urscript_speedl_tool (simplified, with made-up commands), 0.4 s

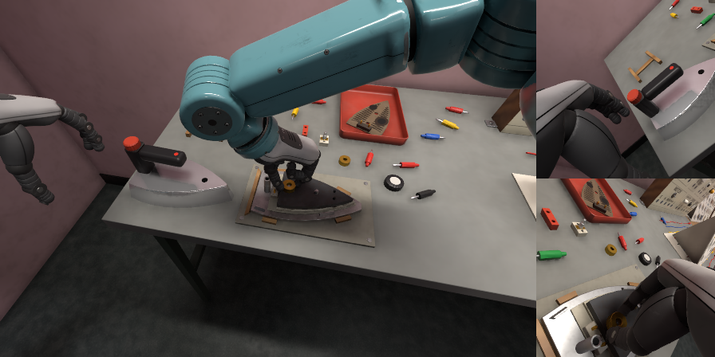R 38 355 280, -1 100 1, 98 1 21, 8, tips 15 31 124, 15 62 125, 7 45 63. L -279 265 239, 0 100 0, -19 0 -98, 84, tips 15 3 124, 24 -96 125, 7 -97 125. Base. Camera 1203, 0 77 63, 100 0 0

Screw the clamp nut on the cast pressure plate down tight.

right: speedl(in_tool([0.000, 0.001, -0.008, 0.00, 0.00, -0.15]), a=5)
right: rq_move(230)
right: set_thumb([-0.005, -0.040, 0.012])
right: set_index([-0.007, 0.040, 0.012])
right: set_middle([0.000, 0.000, 0.000])
left: speedl(in_tool([0.000, 0.000, 0.000, 0.00, 0.00, 0.00]), a=5)
left: rq_move(32)
left: set_thumb([0.000, 0.000, 0.000])
left: set_index([0.000, 0.000, 0.000])
left: set_middle([0.000, 0.000, 0.000])
set_base([0.000, 0.000, 0.000])
